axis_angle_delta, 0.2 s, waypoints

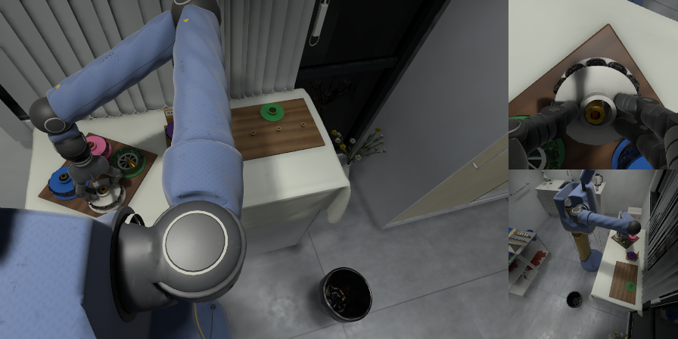R 477 112 974, -1 3 -100, -38 92 3, 41, tips 0 -28 176, 15 35 179, -15 35 178. Base. Camera -48 -267 1908, 50 -14 -86, -16 -99 7

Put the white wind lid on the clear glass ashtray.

position: 0.1 0.0 0.4; rotation: 0.86 0.51 -0.05 0.1; gripper: 5.3; thumb: 0.0 -1.2 0.0; index: 0.0 0.0 -0.1; middle: 0.0 0.1 0.0
